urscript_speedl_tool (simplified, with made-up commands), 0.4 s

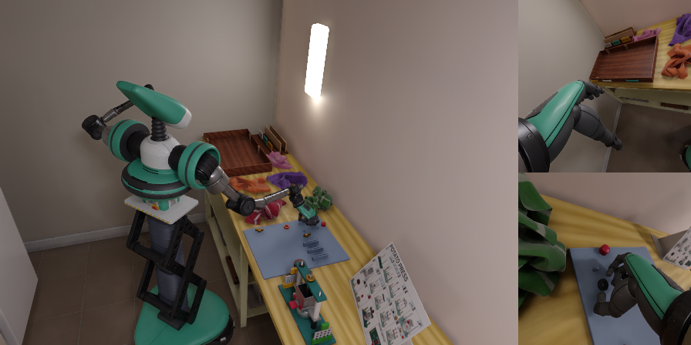R 312 1216 1485, 0 100 -1, 90 0 -44, 21, tips 17 22 107, 17 72 108, 6 44 74, -10 40 66, -21 39 60. L -469 794 1835, 0 100 0, -50 0 -87, 96, tips 15 12 123, 21 -106 124, 4 -106 125, -13 -107 122, -28 -104 102. Base. Camera 2044, 2 52 86, 100 -4 0

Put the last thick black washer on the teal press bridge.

right: speedl(in_tool([0.000, -0.001, 0.014, 0.00, 0.00, 0.00]), a=5)
right: rq_move(198)
right: set_thumb([0.000, 0.000, 0.000])
right: set_index([0.000, 0.000, 0.000])
right: set_middle([0.000, 0.000, 0.000])
right: set_ring([0.000, 0.000, 0.000])
right: set_little([0.000, 0.000, 0.000])
left: speedl(in_tool([0.000, 0.000, 0.000, 0.00, 0.00, 0.00]), a=5)
left: rq_move(0)
left: set_thumb([0.000, 0.000, 0.000])
left: set_index([0.000, 0.000, 0.000])
left: set_middle([0.000, 0.000, 0.000])
left: set_ring([0.000, 0.000, 0.000])
left: set_little([0.000, 0.000, 0.000])
set_base([0.000, 0.000, 0.000])
